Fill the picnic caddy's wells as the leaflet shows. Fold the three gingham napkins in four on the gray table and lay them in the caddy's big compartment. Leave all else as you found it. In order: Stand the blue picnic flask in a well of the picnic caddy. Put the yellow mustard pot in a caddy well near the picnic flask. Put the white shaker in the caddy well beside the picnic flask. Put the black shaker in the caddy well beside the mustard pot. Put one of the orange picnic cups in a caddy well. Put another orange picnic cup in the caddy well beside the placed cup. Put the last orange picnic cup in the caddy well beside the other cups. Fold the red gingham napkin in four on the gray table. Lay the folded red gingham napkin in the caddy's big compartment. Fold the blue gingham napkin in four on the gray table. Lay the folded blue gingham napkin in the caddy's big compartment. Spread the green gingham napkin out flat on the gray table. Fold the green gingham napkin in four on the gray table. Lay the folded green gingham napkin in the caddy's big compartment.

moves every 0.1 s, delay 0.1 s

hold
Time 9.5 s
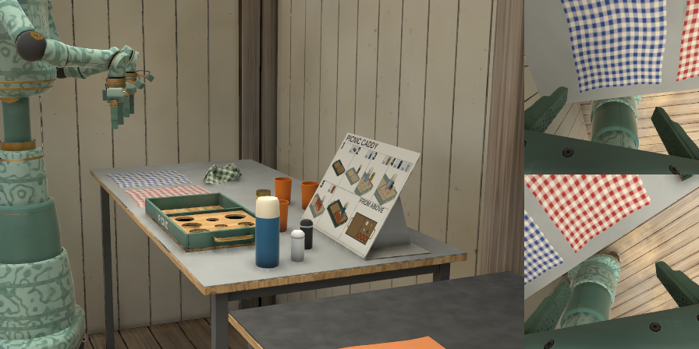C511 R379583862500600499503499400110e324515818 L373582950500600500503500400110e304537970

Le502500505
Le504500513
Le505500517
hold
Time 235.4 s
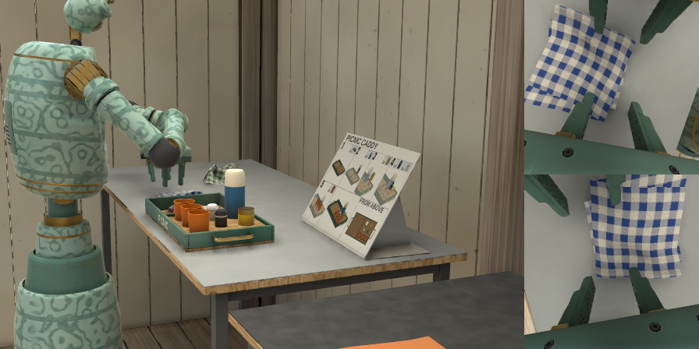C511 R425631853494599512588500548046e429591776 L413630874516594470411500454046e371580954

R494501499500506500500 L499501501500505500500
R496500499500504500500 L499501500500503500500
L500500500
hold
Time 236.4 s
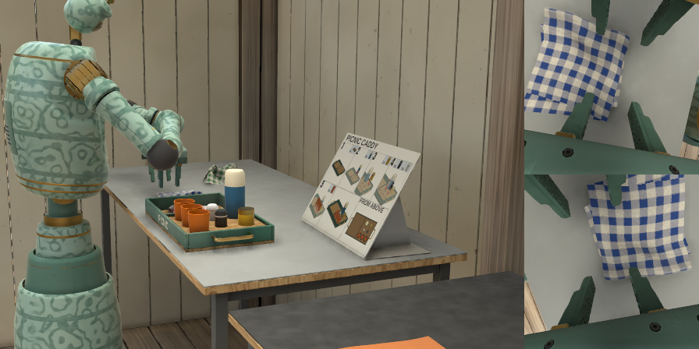C511 R422632853495599513593500538046e428592775 L413631874513594468408500462046e371579955

R500513501e491510501 L501512498
R500516501 L501515498
R499516501 L501515498
R499514501 L500514499
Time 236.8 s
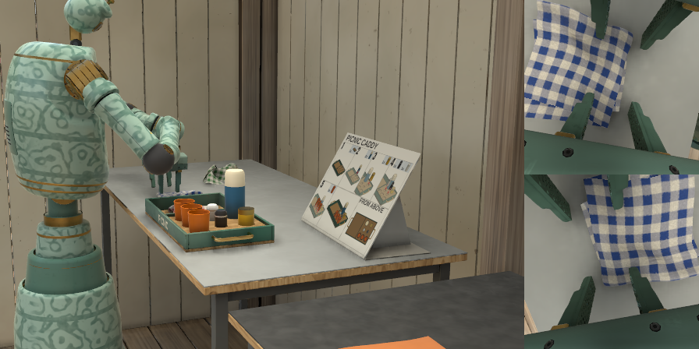C511 R422638853494599513592500538046e425595775 L414637873513594468408500462046e370582953

R499511500 L500510499
R500508500 L500507500
R500506500 L500506500
R499505500 L500505500
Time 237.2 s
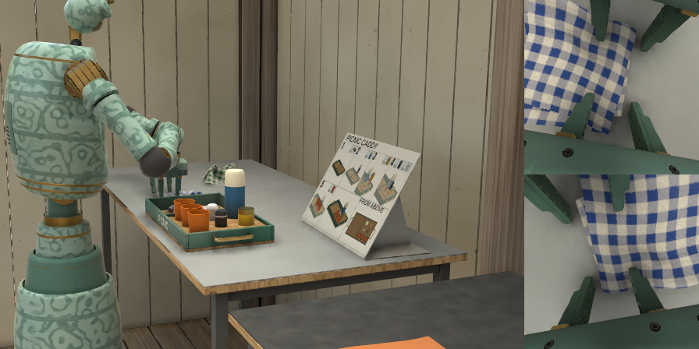C511 R422643853495599513592500538046e423597775 L414641873513594468408500462046e369585952

R500504500 L500504500
R500502500
R500501499 L499501500
hold
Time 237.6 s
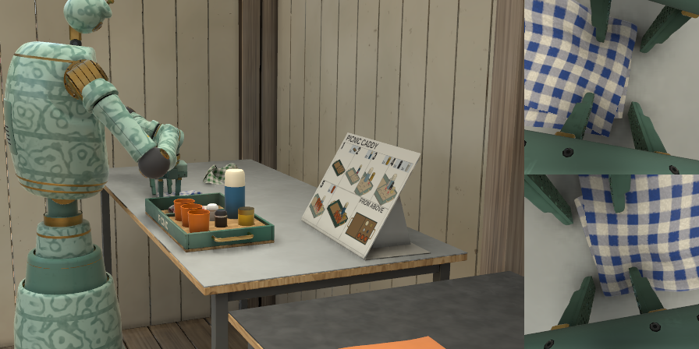C511 R422644854495599513592500538046e422598775 L414642873513594468408500462046e369585952

hold
R500501500
R500501500499500500493 L500501500500500500492
R501501500 L501501501
R502501501500500500493 L502501501500500500491
R503501501 L503501502
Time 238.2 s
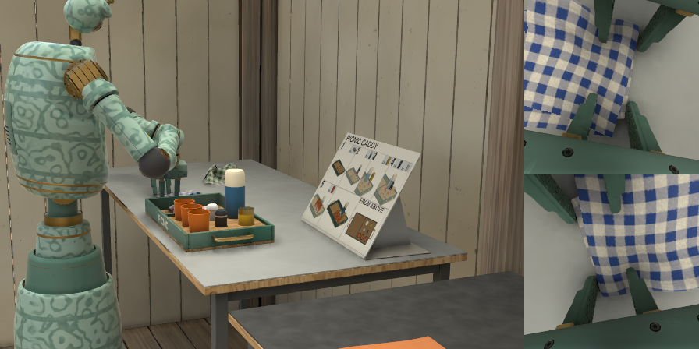C511 R422644854495599513592500538038e422598775 L414642873513594468407500462038e368585952

R503501501500500501492 L503501502500500501492
R504501501 L504501502
R504501501500500500496 L504501501500500500496
R503501501 L503501501
